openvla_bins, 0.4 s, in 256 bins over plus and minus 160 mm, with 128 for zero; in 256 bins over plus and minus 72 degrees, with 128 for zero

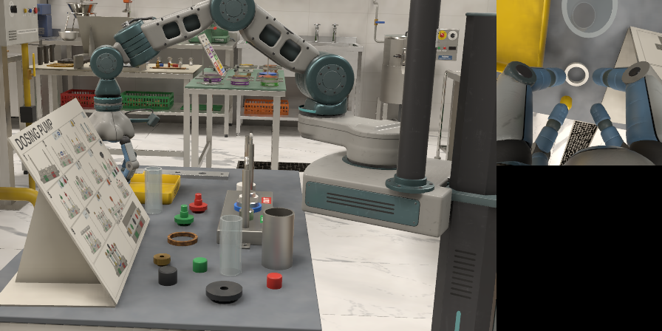R -306 33 1470, -2 97 24, -53 19 -82, 53, tips 0 -36 158, 36 0 158, 0 36 157, -36 0 157. Base. Camera 463, 3 -97 -24

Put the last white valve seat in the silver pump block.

129 135 132 129 127 128 85 128 128 128 128 128 128 128 128 128 128 128 128 128 128 128
